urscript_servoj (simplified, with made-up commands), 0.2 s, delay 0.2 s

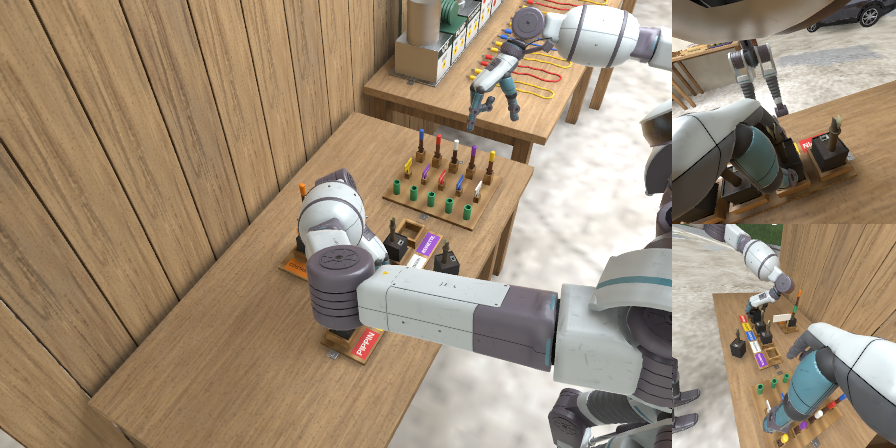R joints 38 79 -20 100 117 -74 -34, 547 -461 291, -26 22 -94, 65 76 0, 74, tips 22 -6 153, 21 122 155, 8 54 93. L joints 97 15 -107 70 111 -103 -114, 632 67 100, -2 35 -94, 100 6 0, 44, tips 21 -23 153, 30 -88 155, 5 -88 155. Torso joints 521. Base. Camera 150 735 1242, 42 -52 -74, -82 -57 -7
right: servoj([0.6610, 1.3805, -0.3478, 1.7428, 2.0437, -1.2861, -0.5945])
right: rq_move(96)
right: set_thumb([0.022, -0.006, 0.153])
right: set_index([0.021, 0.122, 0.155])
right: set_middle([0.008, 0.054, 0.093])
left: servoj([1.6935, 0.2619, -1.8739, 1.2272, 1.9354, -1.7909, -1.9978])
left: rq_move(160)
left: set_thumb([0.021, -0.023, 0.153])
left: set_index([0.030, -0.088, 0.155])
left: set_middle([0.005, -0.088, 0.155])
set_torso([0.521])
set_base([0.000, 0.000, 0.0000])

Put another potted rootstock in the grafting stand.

right: servoj([0.6628, 1.3798, -0.3479, 1.7427, 2.0430, -1.2873, -0.5933])
right: set_index([0.022, 0.123, 0.155])
left: servoj([1.6717, 0.2456, -1.8959, 1.1940, 1.9236, -1.7634, -2.0213])
left: rq_move(192)
left: set_thumb([0.023, -0.047, 0.148])
left: set_index([0.030, -0.072, 0.151])
left: set_middle([0.006, -0.079, 0.152])
set_base([0.000, 0.000, -0.0001])
